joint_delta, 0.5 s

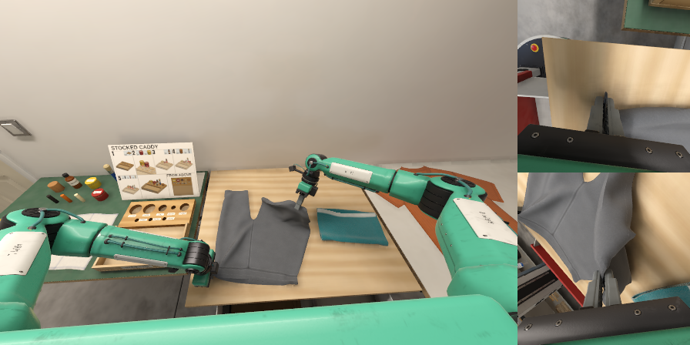R joints 67 41 -88 83 -76 80 -15, 549 -204 294, -40 31 -86, 68 -53 -51, 5. L joints 63 42 -119 120 44 -64 -1, 334 171 177, 1 -1 -100, 99 -10 1, 4. Torso joints 796. Base. Camera 137 -6 939, 70 -4 -71, -6 -100 0

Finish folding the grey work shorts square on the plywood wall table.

R476453540323643627373499 L500500500500500500501499 B500500500
